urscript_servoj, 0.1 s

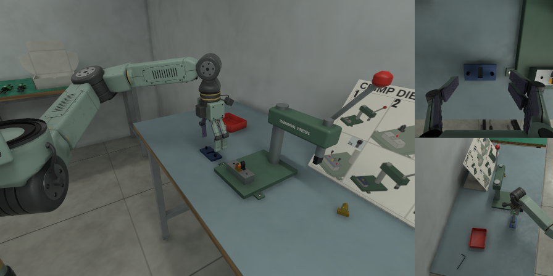R joints -48 105 79 103 74 95 -39, 712 -53 62, 3 -1 -100, -32 -95 0, 98. Torso joints 537. Base. Camera 211 -467 416, 67 58 -47, 65 -76 -1
servoj([-0.8315, 1.8297, 1.3790, 1.7931, 1.2941, 1.6666, -0.6795])
rq_move(47)
set_torso([0.537])
set_base([0.000, 0.000, 0.0000])

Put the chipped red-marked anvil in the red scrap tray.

servoj([-0.8523, 1.8615, 1.3106, 1.9165, 1.3246, 1.5905, -0.7947])
rq_move(132)
